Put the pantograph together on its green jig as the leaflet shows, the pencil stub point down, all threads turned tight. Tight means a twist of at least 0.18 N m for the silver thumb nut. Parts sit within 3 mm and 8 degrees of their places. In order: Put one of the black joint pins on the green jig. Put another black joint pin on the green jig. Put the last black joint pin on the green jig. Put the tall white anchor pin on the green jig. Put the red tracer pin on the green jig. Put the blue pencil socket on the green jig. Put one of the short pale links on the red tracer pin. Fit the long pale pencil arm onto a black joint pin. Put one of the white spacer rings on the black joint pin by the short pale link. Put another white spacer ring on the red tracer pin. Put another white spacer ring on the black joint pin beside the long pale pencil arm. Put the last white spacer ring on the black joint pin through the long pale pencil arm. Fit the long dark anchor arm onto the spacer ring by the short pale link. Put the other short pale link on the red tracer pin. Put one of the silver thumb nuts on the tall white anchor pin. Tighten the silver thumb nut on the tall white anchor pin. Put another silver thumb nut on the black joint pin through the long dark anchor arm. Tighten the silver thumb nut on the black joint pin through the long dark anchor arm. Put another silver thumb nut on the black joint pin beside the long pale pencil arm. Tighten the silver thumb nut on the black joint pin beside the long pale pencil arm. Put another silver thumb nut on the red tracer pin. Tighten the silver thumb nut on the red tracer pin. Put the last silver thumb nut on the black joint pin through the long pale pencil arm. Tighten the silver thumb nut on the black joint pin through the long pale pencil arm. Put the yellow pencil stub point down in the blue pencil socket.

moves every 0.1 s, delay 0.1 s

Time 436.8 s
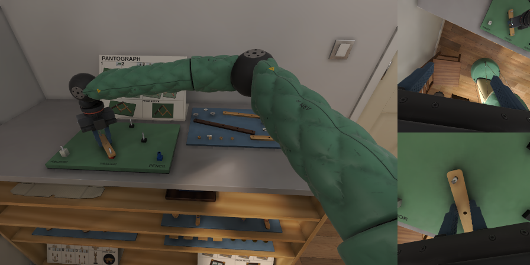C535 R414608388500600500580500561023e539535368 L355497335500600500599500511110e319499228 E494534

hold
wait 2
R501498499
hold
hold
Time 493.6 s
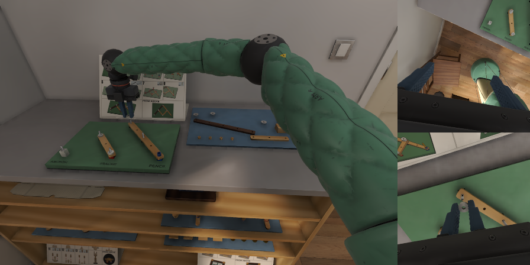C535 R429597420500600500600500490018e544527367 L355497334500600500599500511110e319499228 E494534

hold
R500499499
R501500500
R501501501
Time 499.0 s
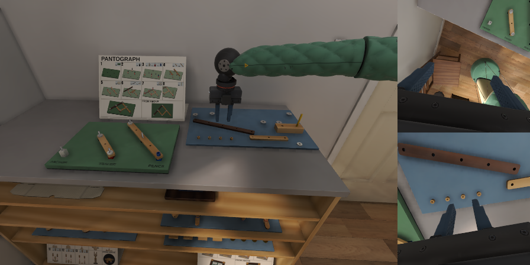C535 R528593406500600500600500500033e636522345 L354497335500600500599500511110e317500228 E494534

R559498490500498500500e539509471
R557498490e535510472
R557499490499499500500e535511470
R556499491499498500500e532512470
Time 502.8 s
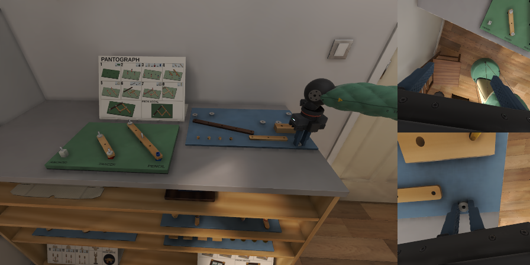C535 R601613394500600500600500508018e681544297 L353497335500600500599500511110e317500229 E494534

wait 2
R500494499e496495506
R500487499
R500477499
R499471499
R494466499
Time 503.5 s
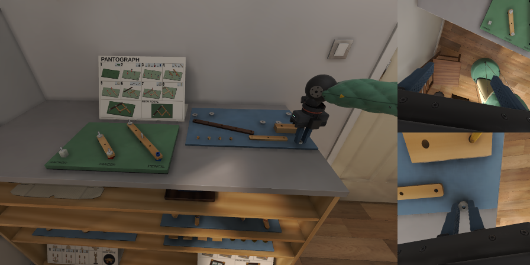C535 R601607394500600500600500508018e681541297 L353497335500600500599500511110e316500229 E494534

R485467499
R472475499e487485520
R460483500e482484528
R451491499e477484534
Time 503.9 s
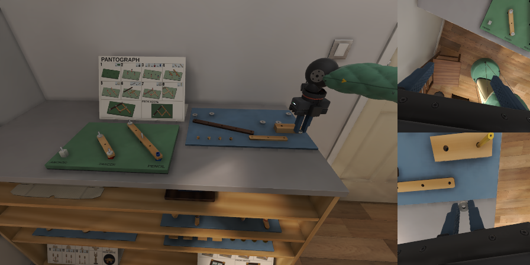C534 R595597394500600500600500508018e679538300 L353497335500600500599500511110e316500229 E494534

R446496499e474486537
R443498499e470485539
R443499498
R443499498
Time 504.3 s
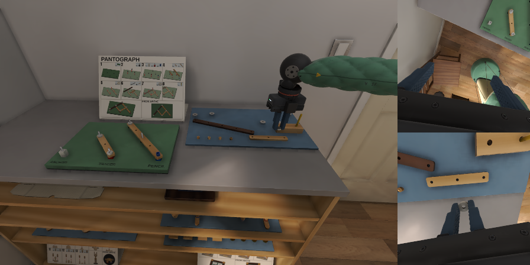C535 R573594395500600500600500508018e670531313 L353497335500600500599500511110e317500229 E494534

R442499499
R443499499e461489539
R444499499e459488537
R444498499e458490536
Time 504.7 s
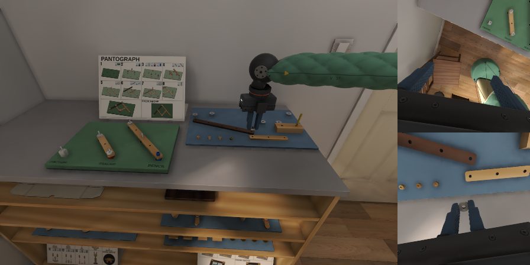C535 R546594394500600500600500508018e652525332 L353497335500600500599500511110e317500228 E494534

R444499498e456493535
R444498498e453493534
R443499499e451495533
R442498499e448495532
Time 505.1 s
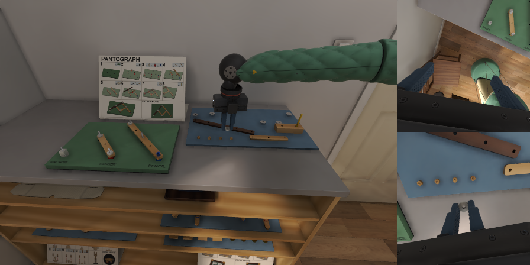C535 R525594394500600500600500508018e639522342 L353497335500600500599500511110e317500228 E494534

R444499499e449497529
R443498499e448498527
R445499499e446500525
R444499498e445500523
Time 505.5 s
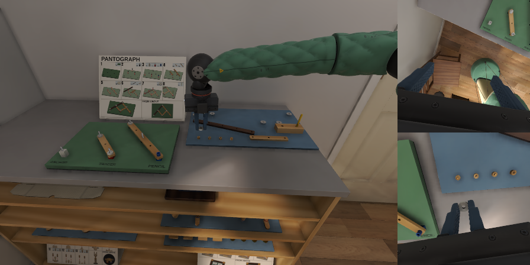C535 R501594394500600500600500508018e619519353 L353497335500600500599500511110e317500228 E494534

R443499499e443500521
R443498499
R444498499
R444498498
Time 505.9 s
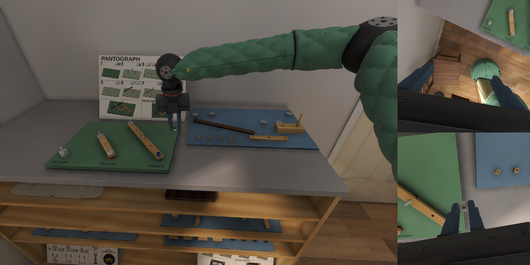C535 R477594394500600500600500508018e598518361 L354497335500600500599500511110e318500228 E494534

R446500498
R454502499
R463502499
R478502499
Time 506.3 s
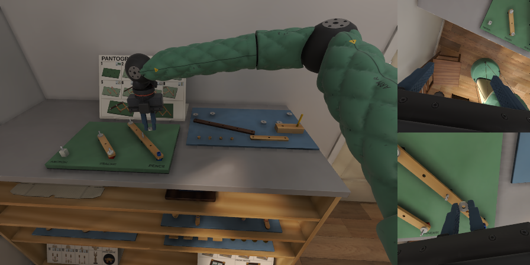C535 R455595394500600500600500508018e577519366 L354497334500600500599500511110e318500228 E494534

R489502499
R496501499
hold
hold
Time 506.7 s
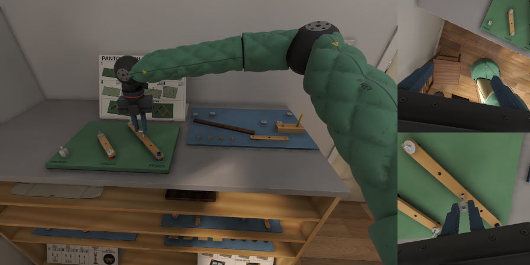C535 R448596394500600500600500508018e571520367 L354497334500600500599500511110e318500228 E494534

hold
R501499500
R502500501
R502500502
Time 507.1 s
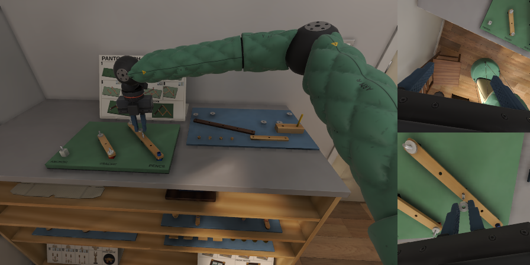C535 R448596394500600500600500508018e571520367 L354497334500600500599500511110e318500228 E494534

R501501502
R501502502
R501503503
R501503503
